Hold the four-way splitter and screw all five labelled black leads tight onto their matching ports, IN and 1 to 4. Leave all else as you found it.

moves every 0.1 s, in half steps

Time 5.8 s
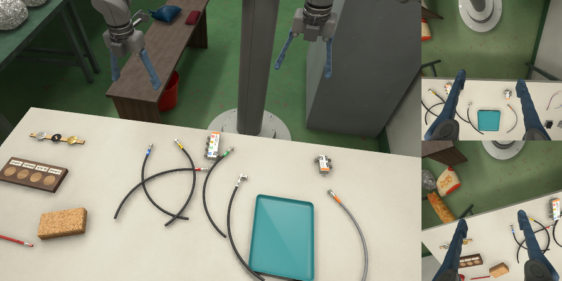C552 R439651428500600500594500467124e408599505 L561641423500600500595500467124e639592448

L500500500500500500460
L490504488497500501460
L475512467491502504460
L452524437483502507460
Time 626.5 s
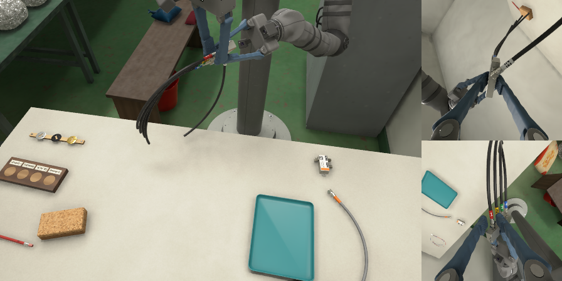C552 R500606395504600505435499576021e464567464 L502608402427486433541570441016e604664490

L498494504
R500502500
L499496502500502504500
hold
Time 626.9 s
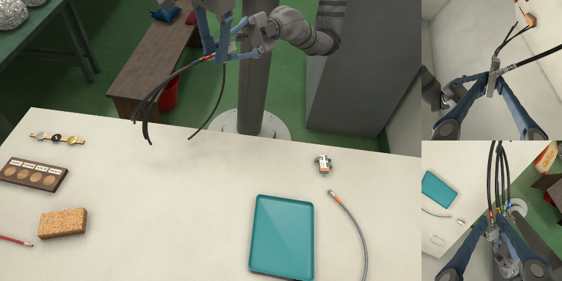C552 R500605395504600505435499576021e465567464 L502608403428486432535577447016e600665493

hold
hold
hold
R500504500501500498486
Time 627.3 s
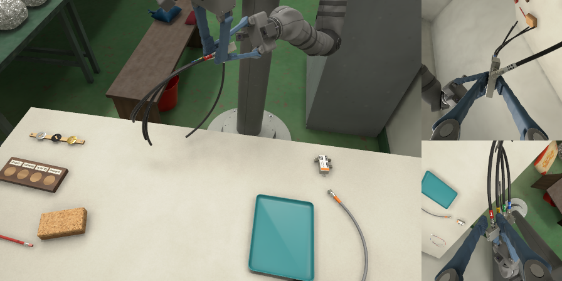C552 R500605395504600505435499576021e465567464 L502608403428486432534578447016e600665492

hold
hold
R500504500500500500500
hold
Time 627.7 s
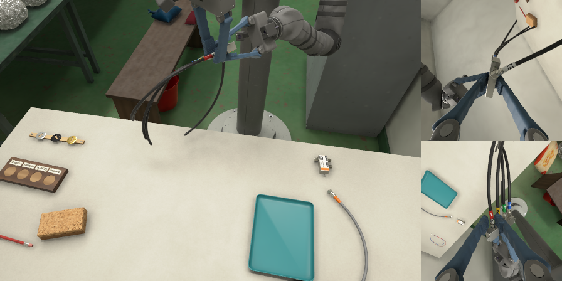C552 R500605395505600505435499576011e465567464 L502608403428486432534577447016e601665492

hold
hold
R500502500500500500497
R500500500500500500497 L500500500495500497500
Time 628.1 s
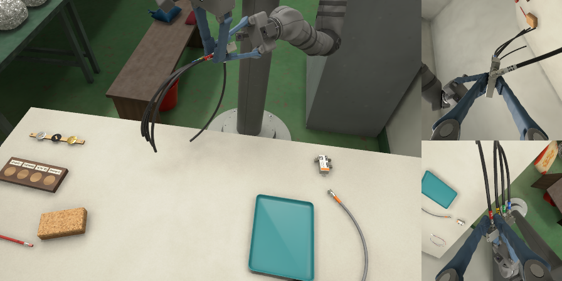C552 R500606395505600505435499576010e464567464 L502608403428485432534578447016e600665493

R500500500500500500497 L503504495465496473500
R502500501500500500497 L508510488429490441500
L514512482396484413500
R502502501500500500497 L518510478381482398500
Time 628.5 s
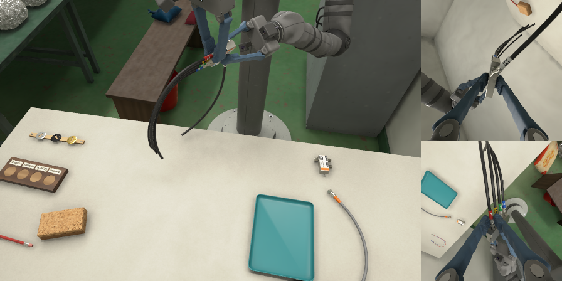C552 R500606395505600505435499576010e464567464 L503609401427483434551551431016e609662487

R500502500500500500497 L519504476375480393500e622412403
R500502500500500500497 L522498475374480392500e615398404
R500502500500500500497 L522490475372480391500e604388407
R502502501500500500497 L522486480376482395500e590384418
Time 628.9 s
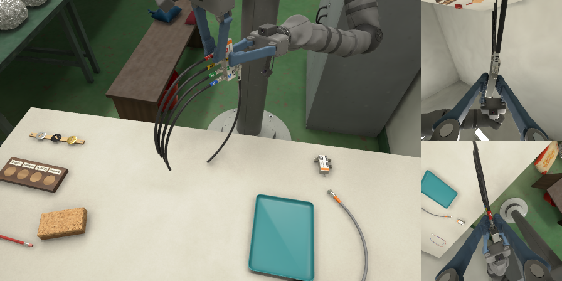C552 R499606395505600505435499576010e464567464 L506609398424483438564467430016e627648472

R502502501500500500497 L517486484405486422500e562410442
L512490490442490452500e534448468
R500502500 Le512480490
hold
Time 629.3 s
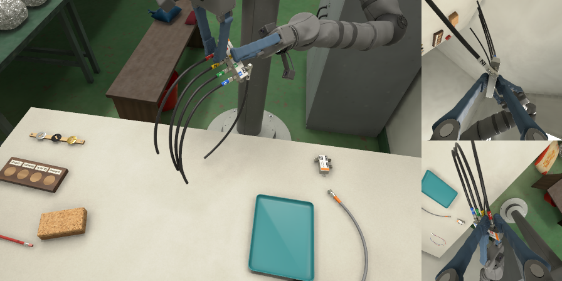C552 R500606395505600505435500576010e464567464 L508608396421486440548424456016e635636465

R498500499502500501497
R500500500502500501497
R500500500502500501497
R500500500502502501497
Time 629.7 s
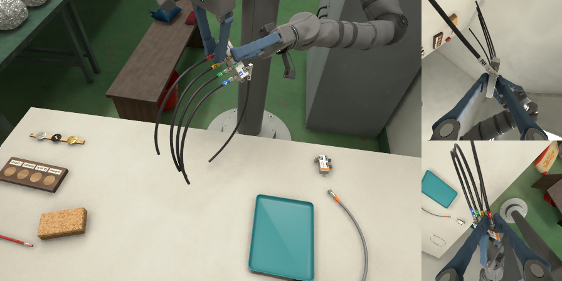C552 R500606395505600505435499576010e464567464 L508608396422486440547423457016e635636465

R499500502500502500497
R499500502500500500497
L500498500499500502500
R497500501501500498497
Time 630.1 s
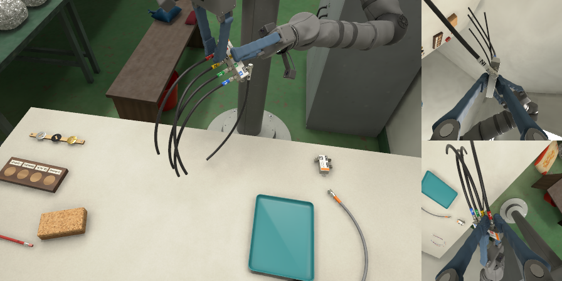C552 R500606395505600505435499576010e464567464 L508608396422486440547423457016e635636465

hold
hold
R500502500502500501500
R500502500502500501511
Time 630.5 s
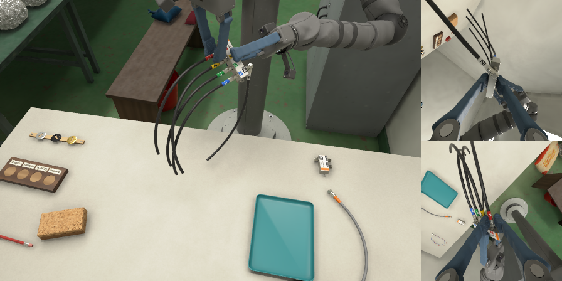C552 R500606395505600505435500576010e464567464 L508608396421486440547423457016e635636464

hold
hold
hold
hold
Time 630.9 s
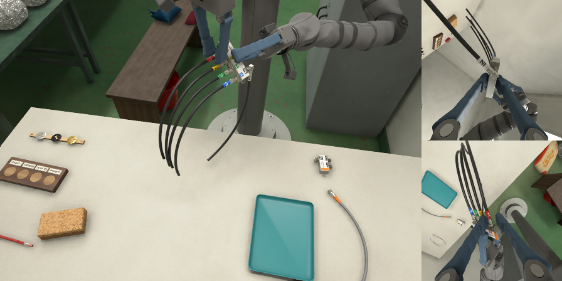C552 R500606395505600505435499576021e464567464 L508608395422486439547423457016e635636465

hold
hold
hold
L495498504514504516500
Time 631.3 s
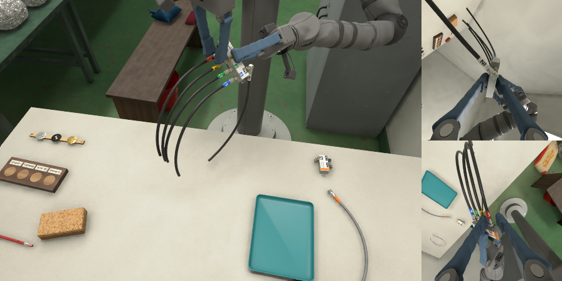C552 R500605395505600505435499576021e465567464 L508608396422486439547423457016e635636465

R500502500 L490504511550508546500
L485508517586514578500
L479510523611518598500
L479508523622518608500
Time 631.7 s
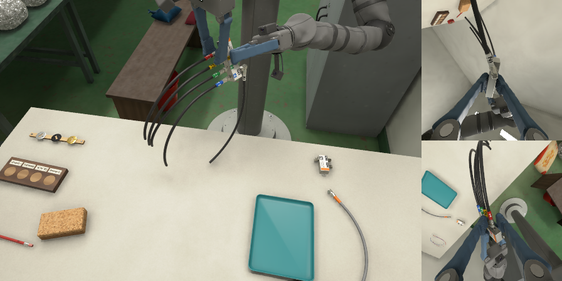C552 R499606395505600505435499576021e465567464 L506609398423484438562458433016e629646471

L481504524626518610500
L481496524626518608500
L484490523628518609500
L487486520611516595500
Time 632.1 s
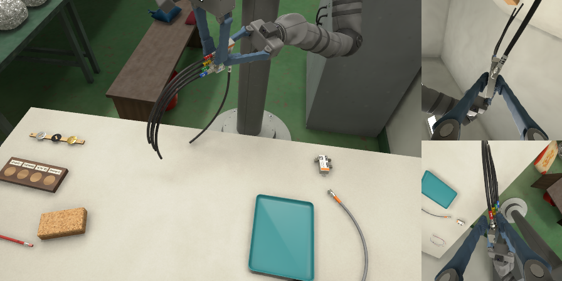C552 R500606395505600505435499576021e465567464 L503609401426484435554543428016e612660485

L491490513576510566500
hold
hold
L499496502
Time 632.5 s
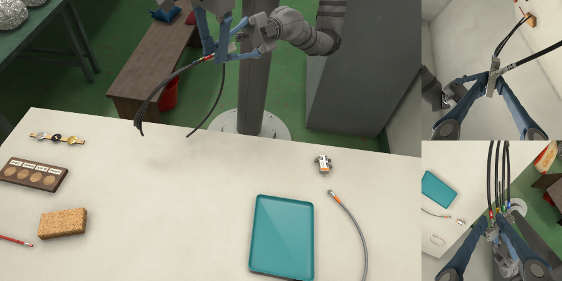C552 R500605395505600505435499576021e465567464 L502608403428486432535577447016e600665493

hold
hold
hold
hold
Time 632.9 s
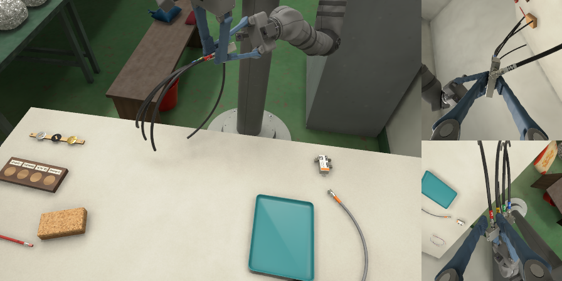C552 R500605395504600505435499576021e465567464 L502608403428486432534578447016e600665493

R500502500500500500486
hold
hold
hold
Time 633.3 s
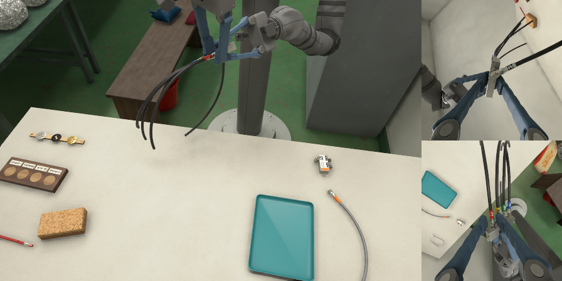C552 R499605395504600505435499576021e465567464 L502608403428486432534578447016e600665493

hold
hold
hold
hold
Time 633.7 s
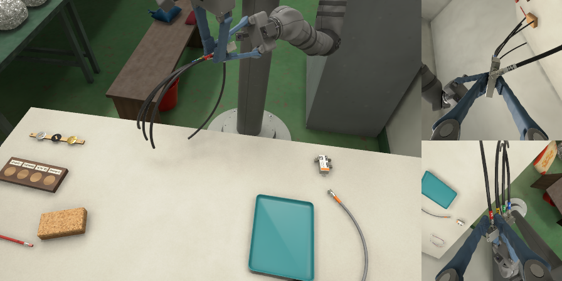C552 R499605395504600505435499576011e465567464 L502607403428485432534577447016e600665493

hold
hold
R501502498500500500497
R501502498500500500497
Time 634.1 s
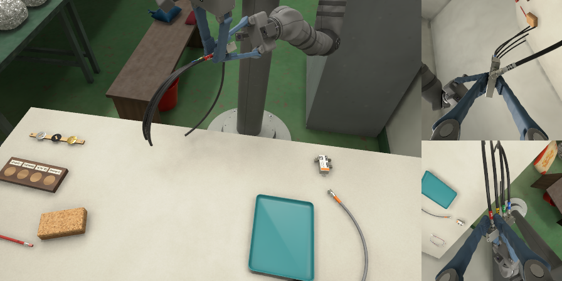C552 R499606395504600505435499576010e465567464 L502608403428485432534578447016e600665493

R503500499500500500497 L501502498480498483500
R502500501500500500497 L506508492443492453500e573474450
R502500501500500500497 L512510486407488423500e609454424
R502502501500500500497 L517512480386484403500e628434409
